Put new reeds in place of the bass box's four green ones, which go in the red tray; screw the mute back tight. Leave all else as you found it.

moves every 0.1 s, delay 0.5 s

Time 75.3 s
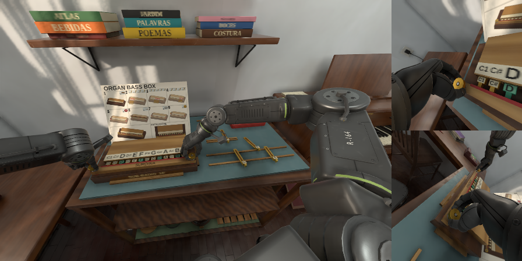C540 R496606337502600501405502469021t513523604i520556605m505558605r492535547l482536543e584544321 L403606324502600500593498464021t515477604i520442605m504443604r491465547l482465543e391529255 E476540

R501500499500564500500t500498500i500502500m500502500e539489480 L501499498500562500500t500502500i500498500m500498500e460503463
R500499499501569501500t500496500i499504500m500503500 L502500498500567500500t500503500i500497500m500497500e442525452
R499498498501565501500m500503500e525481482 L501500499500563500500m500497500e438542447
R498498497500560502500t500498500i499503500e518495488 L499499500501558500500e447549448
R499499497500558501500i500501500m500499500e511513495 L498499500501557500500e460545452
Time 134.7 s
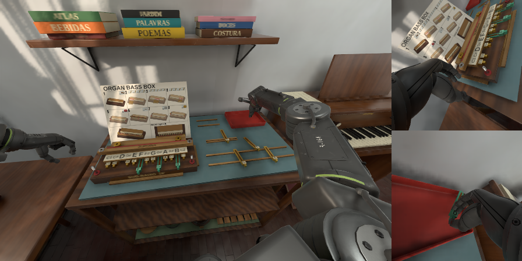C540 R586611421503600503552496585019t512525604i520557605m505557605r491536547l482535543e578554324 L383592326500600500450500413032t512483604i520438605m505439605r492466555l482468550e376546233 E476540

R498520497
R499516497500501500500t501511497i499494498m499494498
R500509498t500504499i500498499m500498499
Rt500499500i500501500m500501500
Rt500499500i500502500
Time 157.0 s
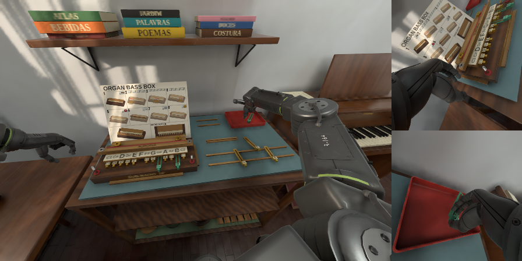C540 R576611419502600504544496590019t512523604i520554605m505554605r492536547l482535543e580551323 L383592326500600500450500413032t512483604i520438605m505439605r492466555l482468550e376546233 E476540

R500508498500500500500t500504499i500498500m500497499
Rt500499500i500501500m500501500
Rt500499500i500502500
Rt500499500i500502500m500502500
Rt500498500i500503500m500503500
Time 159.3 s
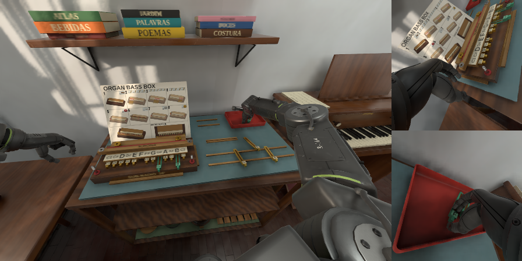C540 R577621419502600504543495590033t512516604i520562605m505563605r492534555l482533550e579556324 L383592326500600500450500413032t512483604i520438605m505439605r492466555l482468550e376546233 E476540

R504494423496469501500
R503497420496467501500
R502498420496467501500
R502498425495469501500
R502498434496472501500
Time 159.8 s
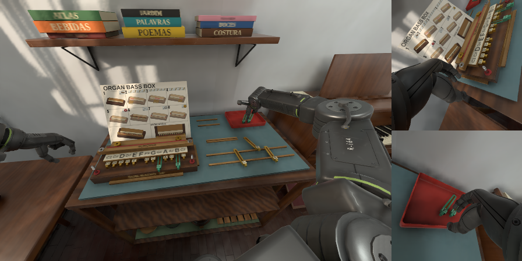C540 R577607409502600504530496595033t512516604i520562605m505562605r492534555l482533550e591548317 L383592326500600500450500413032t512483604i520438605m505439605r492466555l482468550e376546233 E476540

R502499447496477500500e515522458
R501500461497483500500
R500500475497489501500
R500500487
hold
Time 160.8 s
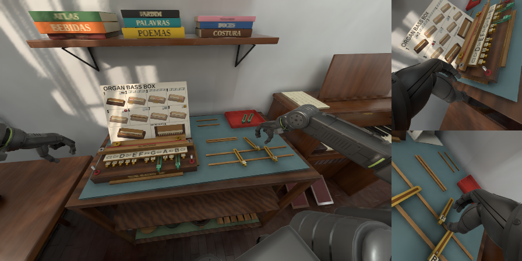C540 R578606362501600497463504593033t512516604i520562605m505562605r492534555l482533550e619564275 L383592326500600500450500413032t512483604i520438605m505439605r492466555l482468550e375546233 E476540

R500509498
R500518498
R499528498499500501500
R499531499
R500529498499500501500
R500523497t500502500i500498500m500497500
R500513497t500508500i500493500m500492500
Rt500504500i500496501m500499500
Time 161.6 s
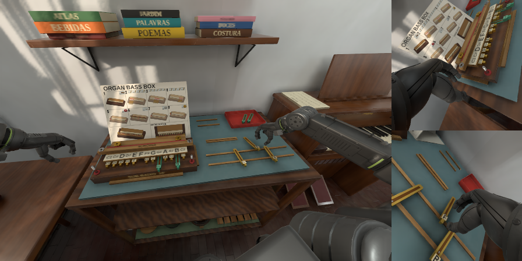C540 R578609362501600496463504593033t512516604i520562605m505562605r492534555l482533550e619564275 L383592326500600500450500413032t512483604i520438605m505439605r492466555l482468550e375546233 E476540

Rt501506499i500498500m500498499l500500499
Rt501510497i500496498m500495498r500500498l500500498
R501503499t502517495i499491497m500490497l501500498
Ri499491498r500500497l501500498
Ri499493499l501500498
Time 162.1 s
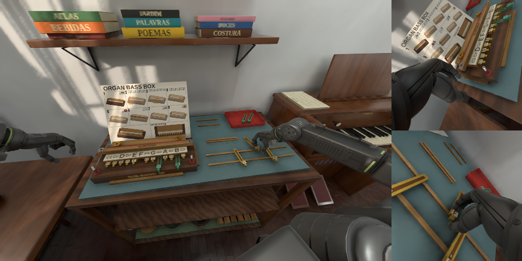C540 R578620361500600495463505593028t512519604i520560605m505559605r492534555l482533550e619564276 L383592326500600500450500413032t512483604i520438605m505439605r492466555l482468550e375546233 E476540

R500501498499501500500r500500498l500500498
R500495498r500500498l500500498
R501488499r500500498l500500498
R501477499e500503498
R500470499r500500498l500501498e500504498
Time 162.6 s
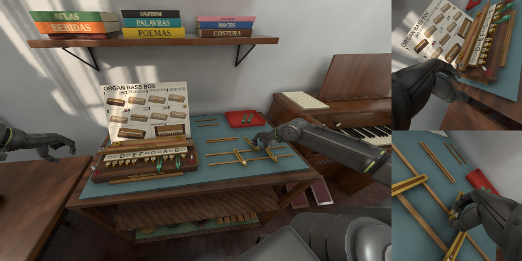C540 R578620362500600495463504593019t513524604i520556604m506556604r492533553l483533547e619564276 L383592326500600500450500413032t512483604i520438605m505439605r492466555l482468550e376546234 E476540

R499472498
R500478499
R500487499m499492497r499501499l500501499
R500493499
hold
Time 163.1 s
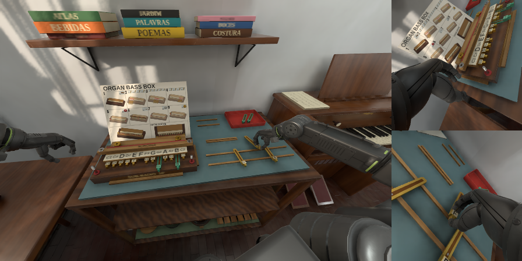C540 R578616361500600494464505593019t513525604i520557605m506556605r492533550l482533545e619564275 L383592326500600500450500413032t512483604i520438605m505439605r492466555l482468550e375546233 E476540

hold
Rr500501499
hold
hold
R490497499501500500500
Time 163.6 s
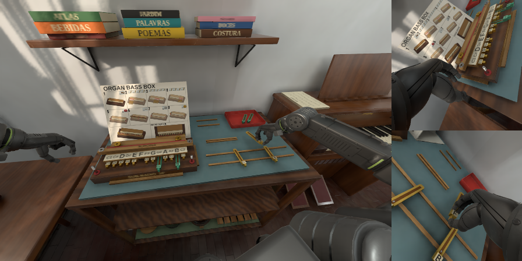C540 R578609361500600494464505593019t513525604i520557605m505556605r492534548l482535543e619565274 L383592326500600500450500413032t512483604i520438605m505439605r492466555l482468550e375546233 E476540

R479495498502500500500
R463491497504500501500
R449488495505500501500
R435484494506501501500
R425483493506501502500t500514496r500501500
R420483491506501502500
R419484488506501502500
R419487483506501502500e464470554
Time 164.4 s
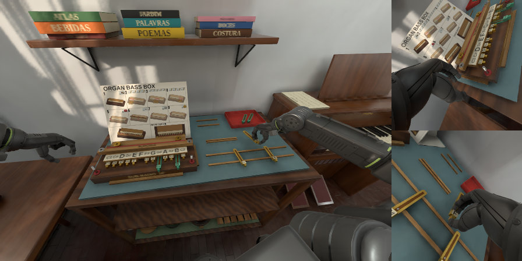C540 R572607361500600496464503593019t513525604i519557605m505556605r492535547l482535543e619564276 L383592326500600500450500413032t512483604i520438605m505439605r492466555l482468550e375546233 E476540

R420490478504502502500
R422493474503502501500
R423496469502502501500
R424499464501502501500e426474550
R425500460500502502500e415466541
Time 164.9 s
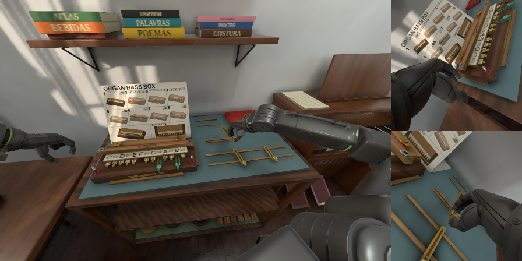C540 R539600358499600505465495594019t512525604i519557605m505556605r492536547l482535543e612555293 L383592326500600500450500413032t512483604i520438605m505439605r492466555l482468550e375546233 E476540

R427501457500502501500e404456530
R429502455500502501500e395449514
R431503453500503500500e390448497
R432503452e389451479
R433503453499503500500e396461467
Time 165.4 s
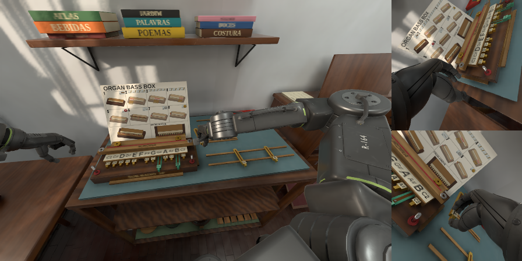C540 R508598349498599510468490594019t512525604i519557605m505556605r492536547l482535543e588541318 L383592326500600500450500413032t512483604i520438605m505439605r492466555l482468550e376546233 E476540

R436504454499503500500e410481467
R444508460499504501500e430505477
R455512467498506501500e448526491
R469515479497508500500e465535501
R481516487496508500500e477534505
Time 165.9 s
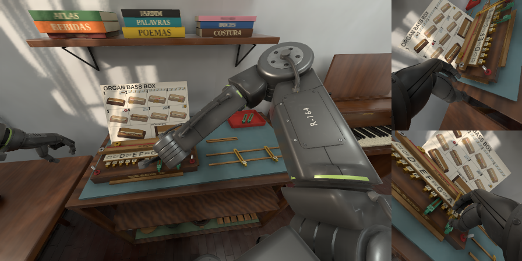C540 R475599330498600510472490595019t512525604i519557605m505556605r492536547l482535543e541520323 L383592326500600500450500413032t512483604i520438605m505439605r492466555l482468550e376546233 E476540

R491512494497506500500
R497506497
hold
hold
hold
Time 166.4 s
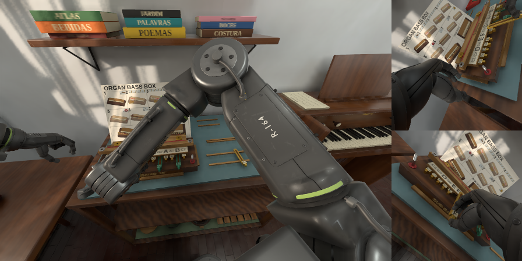C540 R448604312499600507480493598019t512525604i519556605m505556605r492536547l482535543e511522315 L383592326500600500450500413032t512483604i520438605m505439605r492466555l482468550e376546233 E476540

hold
hold
hold
hold
R502499500
hold
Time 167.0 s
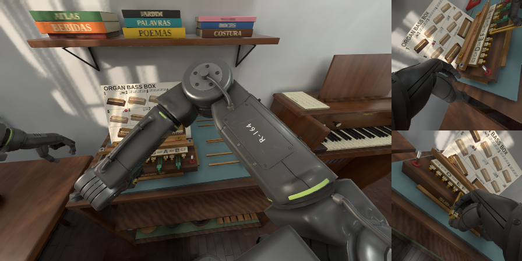C540 R445607310500600505486495599019t512525604i519556605m505556605r492536547l482535543e507527315 L383592326500600500450500413032t512483604i520438605m505439605r492466555l482468550e376546233 E476540

R502499500
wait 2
R501504501499500500500
R501509503497500500500e503512507
R501511504495500500500
R501509506495500500500
R500506510e503501502
R499502515e502497500
R498500521502500501500i500495499m500491496e501494498
R497500526e502497500
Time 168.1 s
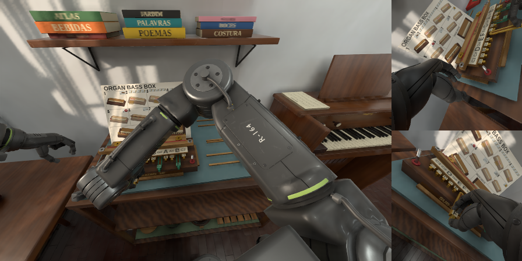C540 R446609311500600503486497599019t512525604i519556605m505556605r492536547l482535543e508529316 L383592326500600500450500413032t512483604i520438605m505439605r492466555l482468550e376546233 E476540

R497501528502500501500
R497500528502500500500
R498500524502500500500
R498500518502500500500t501511497i499496499m499494498
R499500510t500504499i500499500m500498499
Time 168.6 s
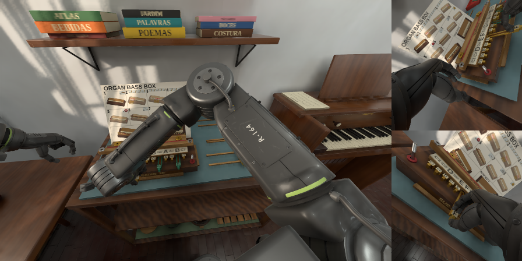C540 R445611316500600499486501599019t512524604i520556605m505556604r492536547l482535543e510530318 L383592326500600500450500413032t512483604i520438605m505439605r492466555l482468550e376546233 E476540

Rt500499500i500501500m500501500
Rt500499500i500501500
R501499499501499501500t500498500i500502500m500502500
R501498498505494502500t500498500i500503500m500502500
R500497497511488503500t500497500i500504500m500503500
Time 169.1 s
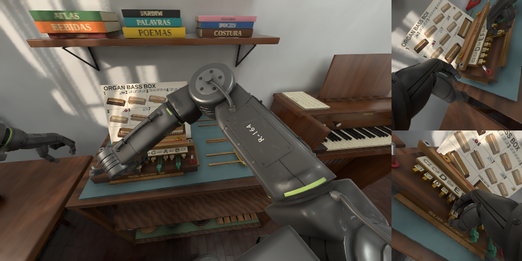C540 R443612328500600502486498599019t512524604i520556605m505556604r492536547l482535543e511530319 L383592326500600500450500413032t512483604i520438605m505439605r492466555l482468550e376546233 E476540

R499496495518482505500t500496500i500502500r500500501l500500501e498490495
R499495494522478507500i500501500m500502500r500497503l501498502e496491494
R500495495523478509500i500501500r500499505l500498504e498494496
R501497496521479510500r500499503l500499503
R500498501516484509500t500499500m500501500r500500502
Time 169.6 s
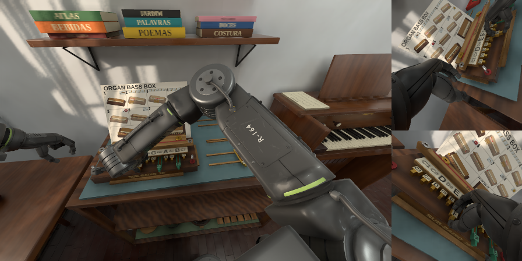C540 R443612329499600504483496599025t512521604i520559605m505558605r492536547l482535543e511530319 L383592326500600500450500413032t512483604i520438605m505439605r492466555l482468550e376546233 E476540

R499499507511489507500r500500502l500500501e506511508
R499500513506494504500l500500501e513514513
R499501518r500500502l500500501e516518515
R499501517r500500502l500500501e515516513
R499500513l500500501e512513510
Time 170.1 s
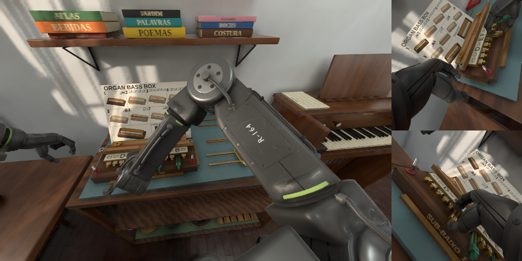C540 R442610328483593532457464583031t512517604i520562605m506561605r492534551l482533546e511527317 L383592326500600500450500413032t512483604i520438605m505439605r492466555l482468550e376546233 E476540

R500500508t501500501m500500501l501500501e508512507
R500499505r500500501l501500502e507510506
hold
hold
hold
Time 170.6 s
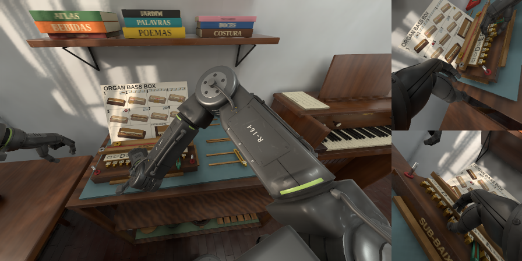C540 R440610333474588539452453574033t512516604i520562605m506562605r492534554l482533548e516533322 L383592326500600500450500413032t512483604i520438605m505439605r492466555l482468550e376546233 E476540

R503495494499501499500
R505490489497503498500t499502499
R509482487492507495500
R515477487486511493500
R528477490481517492500t500499500e517475497
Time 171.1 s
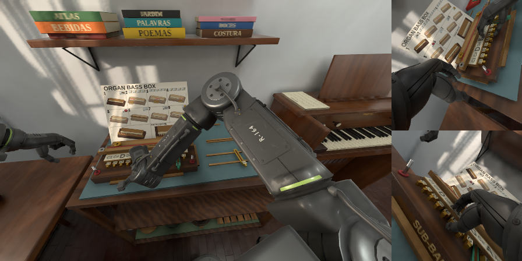C540 R440610336474588539452453574034t513515605i520562605m506562606r492534556l482533550e518536324 L383592326500600500450500413032t512483604i520438605m505439605r492466555l482468550e376546233 E476540

R540482491479521492500e521472496
R544486493480522493500e521471494
R541489494482520494500e518472492
R532492496487516495500e512478492
R523495497490512496500e509484494
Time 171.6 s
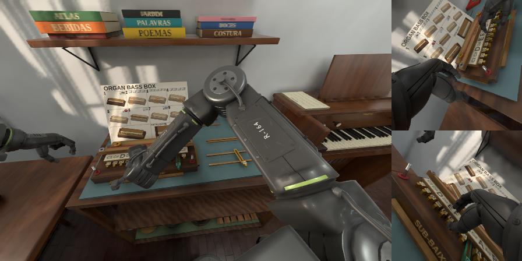C540 R443605332481592533455462581032t513517604i520562605m506562606r492534556l482533550e520532323 L383592326500600500450500413032t512483604i520438605m505439605r492466555l482468550e376546233 E476540

R513497498
hold
R503499500
hold
hold
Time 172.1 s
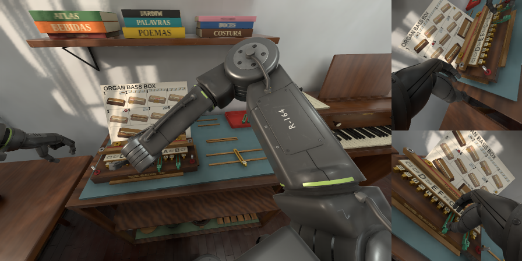C540 R459599329496600509480490597033t513516604i520562605m506562606r492534556l482533550e529519321 L383592326500600500450500413032t512483604i520438605m505439605r492466555l482468550e376546233 E476540

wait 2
R502509499
R502518499
R503527499500499500500
R502529500
R502528500e490516505
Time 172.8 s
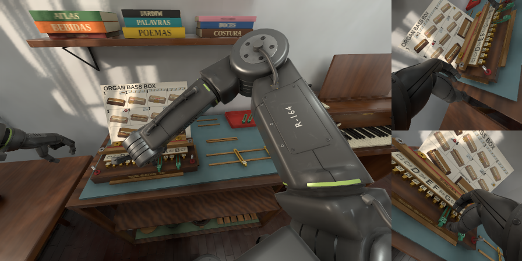C540 R463599328499600504485495599033t513516604i520562605m506562606r492534556l482533550e530517320 L383592326500600500450500413032t512483604i520438605m505439605r492466555l482468550e376546233 E476540

R502522500t500503500i500498500m500496500
R501513499t500508500i500492500m500494499
R501506499t500510500i500490500
Rt500504500i500496500m500495500
Rt500498500i500494500m500496501
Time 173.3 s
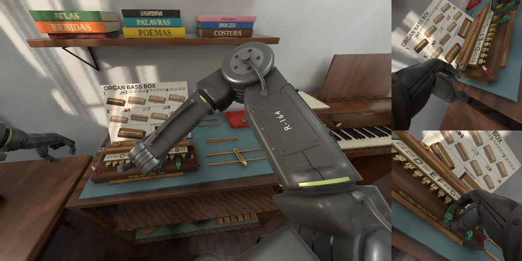C540 R463608328499600504485496599033t513516604i520562605m506562606r492534556l482533550e528522322 L383592326500600500450500413032t512483604i520438605m505439605r492466555l482468550e376546233 E476540

Rm500498501
Rt501509498i499496499m500499499r500500499
Rt501518496i499495498m499497498r500500497l500500498
R502503496t502522493i499492497m499494497
R503501488t502519494
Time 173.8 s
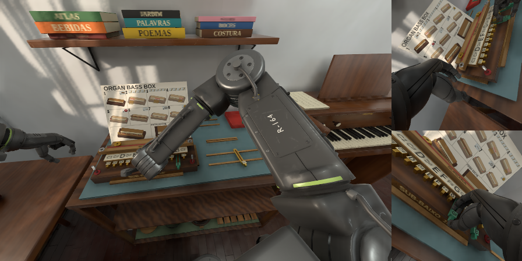C540 R463612329499600505485495599022t513521605i520557606m506556605r492534556l482533550e525525323 L383592326500600500450500413032t512483604i520438605m505439605r492466555l482468550e376546233 E476540

R505500478i499491498m500492497r500500498l501500498
R506500468m500491496r500500498e489497495
R507498465r500500498l500500498e484490489
R506493471e485482485
R504485482500500499500r500500498l500500498e493479486
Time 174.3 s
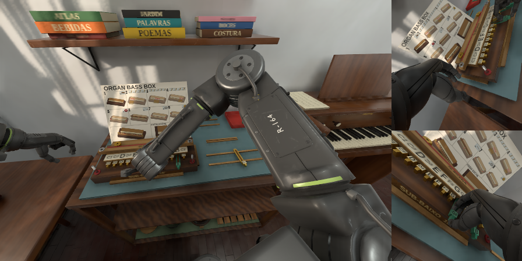C540 R463612328498600505485495599019t513524604i520556605m505556605r492534553l482533548e525525323 L383592326500600500450500413032t512483604i520438605m505439605r492466555l482468550e376546233 E476540

R504472495502499500500e507476489
R507465506504498500500e520476493
R521470520t501517495r500501498l500501499e535479498
R536482534502501500500e546483502
R551491545501503500500e559489505
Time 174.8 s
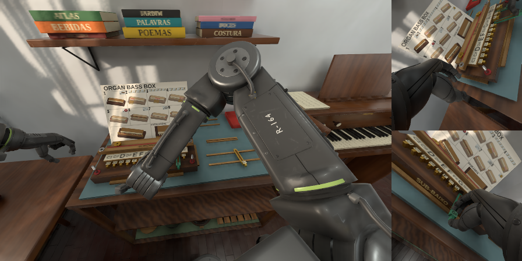C540 R465611316499600505485495599019t513524604i520556605m505556605r492534551l482533546e521522319 L383592326500600500450500413032t512483604i520438605m505439605r492466555l482468550e376546233 E476540

R559494552501504500500e568496505
R562494555501505500500r499501499l500501499e579510507
R563495556501505500500e585526507
R563498558501506500500e588543506
R563500559500507500500e583554500
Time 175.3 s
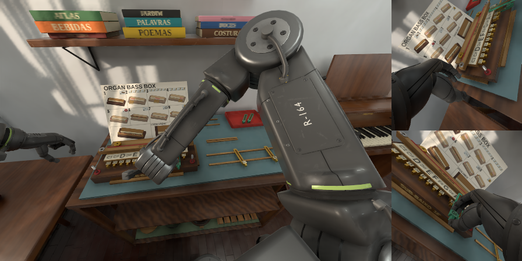C540 R473600323498600509484491598019t512524604i520555605m505555605r492534548l482534544e531512317 L383592326500600500450500413032t512483604i520438605m505439605r492466555l482468550e376546233 E476540

R563503560500509500500e570556494
R562504560500509499500e556550489
R561505561500510499500e542542488
R560506561500510500500e529535490
R560507562500511500500e520530493
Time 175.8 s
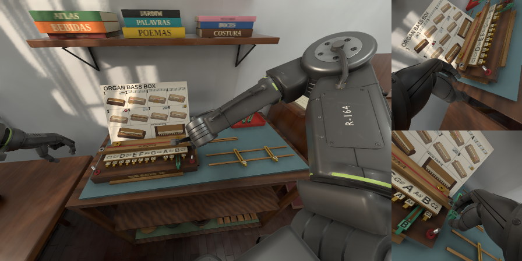C540 R500598348498600509491491599019t512524604i520555605m505555604r491535547l482535543e566518319 L383592326500600500450500413032t512483604i520438605m505439605r492466555l482468550e376546233 E476540

R560507562500511500500e509522498
R560507562499511499500e500515503
R559507562499511499500e492510508
R558507561500511500500e484507514
R556507560500511500500e477506517
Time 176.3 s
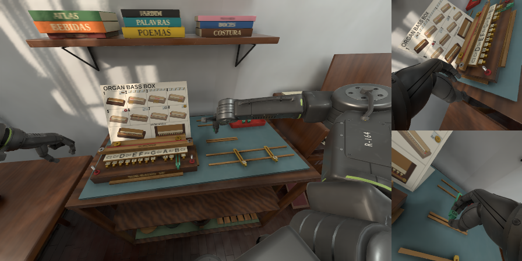C540 R524600372499600507503493600019t512524604i520555605m505555604r491535547l482535543e591539315 L383592326500600500450500413032t512483604i520438605m505439605r492466555l482468550e376546233 E476540

R551508555501510500500e471507520
R543510547501508500500
R529514531501506499500
R515517516
R505513506
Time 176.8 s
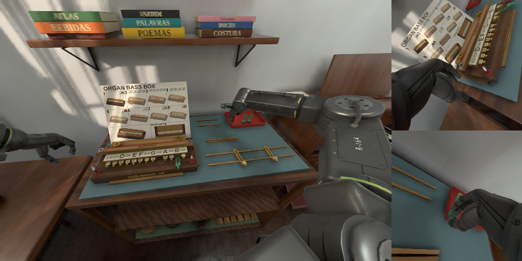C540 R551604400501600504520496598019t512524604i520555605m505555604r491535547l482535543e592546316 L383592326500600500450500413032t512483604i520438605m505439605r492466555l482468550e376546233 E476540

hold
hold
hold
R499499499501500500500
hold
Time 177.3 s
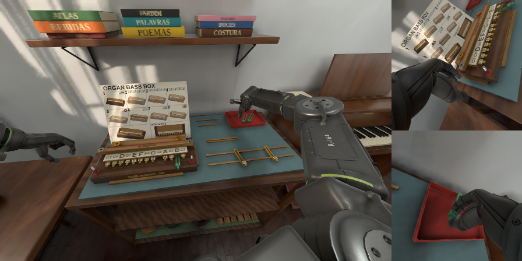C540 R569611418501600503531497595019t512524604i520555605m505555604r491535547l482535543e581550323 L383592326500600500450500413032t512483604i520438605m505439605r492466555l482468550e376546233 E476540

hold
R500498498
hold
hold
hold
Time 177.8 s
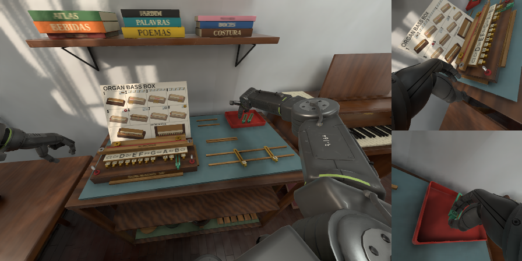C540 R569612419501600504531496595019t512524604i520555605m505555604r491535547l482535543e580551323 L383592326500600500450500413032t512483604i520438605m505439605r492466555l482468550e376546233 E476540

hold
hold
R499499498
R498498498
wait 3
R501505498
R501512497500501500500
R502518496
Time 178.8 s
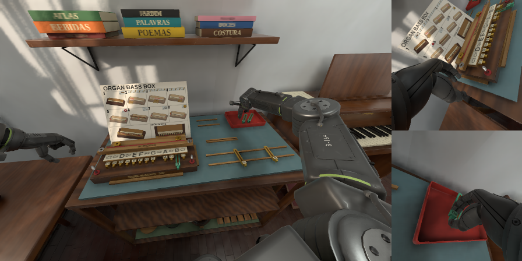C540 R568612419501600504531496595019t512524604i520555605m505555604r491535547l482535543e580551323 L383592326500600500450500413032t512483604i520438605m505439605r492466555l482468550e376546233 E476540

R502520497
R501518497
R500515498t502513497i499493498m500493498r500501500
R500509498500501500500t501504499i500498499m500498499
Rt500499500i500501500m500501500r500499500
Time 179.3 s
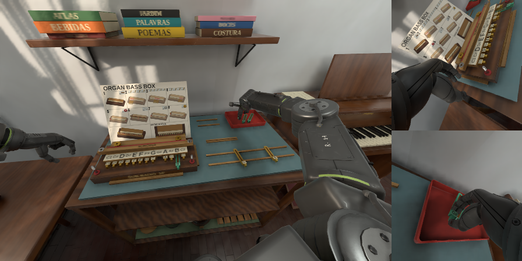C540 R568614419501600504531496595019t512524604i520555605m505555604r491535547l482535543e580552323 L383592326500600500450500413032t512483604i520438605m505439605r492466555l482468550e376546233 E476540

Ri500502500r500499500
Rt500499500i500502501m500502500
Rt500498500i500503500m500502500
Rt500494500i500507500m500505500r500500501l500499501
Rt500495500i500507500r500499503l500500502
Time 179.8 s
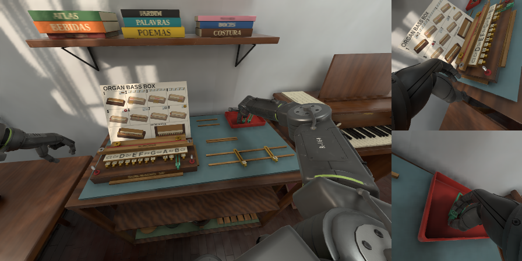C540 R569621418501600504532496595020t512523605i520555605m506556605r491536547l482535543e579555324 L383592326500600500450500413032t512483604i520438605m505439605r492466555l482468550e376546233 E476540

Ri500507500l500499504
Rr500499505l500499502
Ri500504501m500501501r500500504l501498503
R500498499r500500503l501499503
R500490499r500500503l501499503
R500480498i499500500m499501501r500500502
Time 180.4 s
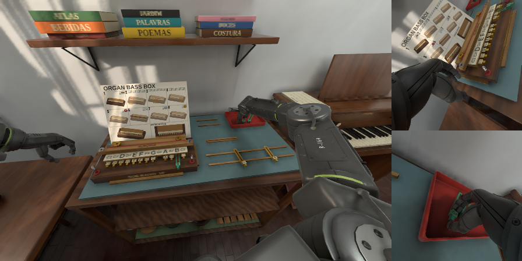C540 R569621418501600504532496595031t512517605i520561605m506562605r491534549l481535544e579555324 L383592326500600500450500413032t512483604i520438605m505439605r492466555l482468550e376546233 E476540

R499465490500498500500i500497500m499500500l500500501
R498457479500496500500m500499500e526477484
R494466456500491500500e544480470
R490481435499487500500e554491459
R487493420499484501500e558505450
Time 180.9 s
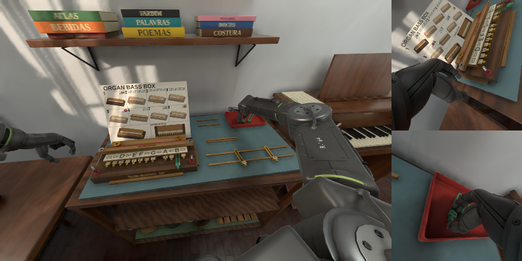C540 R569620418501600504532496595035t512516605i520566606m506562606r492534554l482533549e579555324 L383592326500600500450500413032t512483604i520438605m505439605r492466555l482468550e376546233 E476540

R486497415499482501500
R486499414499482501500
R485499414499482500500
R485499414498482500500
R486498415498482501500
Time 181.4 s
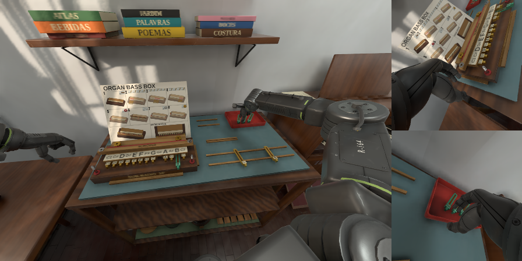C540 R566607402502600505521495598033t512516605i520563606m505562606r492534555l482533550e594548314 L383592326500600500450500413032t512483604i520438605m505439605r492466555l482468550e376546233 E476540

R488498422498483501500e518527446
R489499432499485501500
R491499448499489500500
R494500463498492500500
R496500479
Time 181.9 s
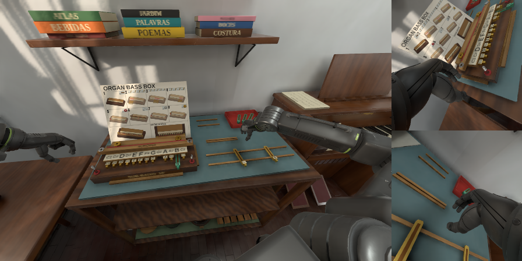C540 R560606368501600506497494600033t512516605i520563606m505562606r492534555l482533550e615557289 L383592326500600500450500413032t512483604i520438605m505439605r492466555l482468550e375546233 E476540

R498500490
hold
hold
hold
hold
